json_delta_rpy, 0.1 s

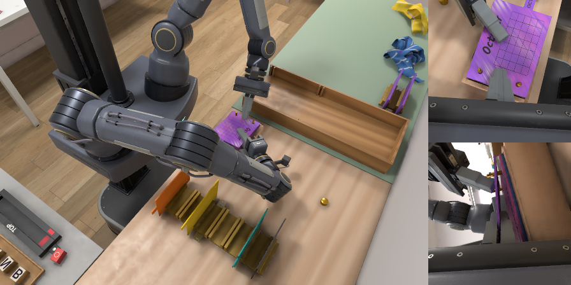R 379 98 80, -80 59 -10, 0 -17 -98, 3. L 359 169 84, 14 -63 -77, -98 -22 0, 0. Base. Camera 626 -473 849, -31 51 -80, 85 52 0

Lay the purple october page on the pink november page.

{"right": {"grip": 0.08}}
